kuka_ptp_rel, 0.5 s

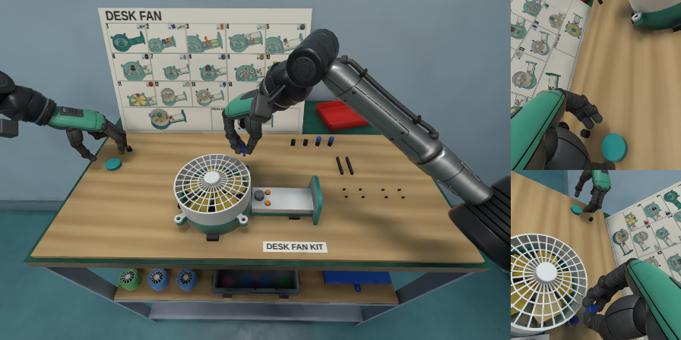R joints 66 25 -51 105 62 -80 3, 495 24 148, 0 0 -100, 52 86 0, 4, tips 15 38 125, 25 56 126, 6 59 125, -10 42 56, -22 41 51. L joints 79 64 -75 68 117 -66 -67, 567 381 60, 0 0 -100, -49 87 0, 51, tips 14 -14 125, 23 -80 126, 6 -80 126, -10 -40 66, -22 -39 59. Torso joints 222. Base. Head 0 40. Camera 149 0 469, 66 0 -75, 0 -100 0

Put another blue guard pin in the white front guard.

R: PTP_REL {A1 2.32, A2 -11.65, A3 -6.95, A4 6.16, A5 -8.48, A6 -5.64, A7 16.67}
R: GRIP(0.0)
L: GRIP(50.8)
